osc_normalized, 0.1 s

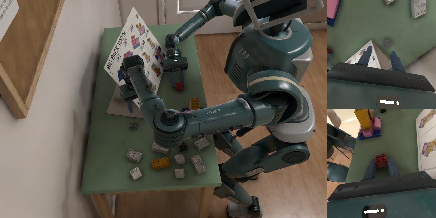R 346 -126 740, -23 83 -51, 97 26 -1, 31. L 482 102 831, 1 0 -100, 83 56 1, 51. Base. Camera 268 843 1694, 10 -65 -76, -99 -12 -3

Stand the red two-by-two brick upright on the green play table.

[0.000, 0.000, 0.000, 0.000, 0.000, 0.000, 0.07, 0.000, 0.000, 0.000, 0.000, 0.000, 0.000, 0.06, 0.000, 0.000, 0.000]
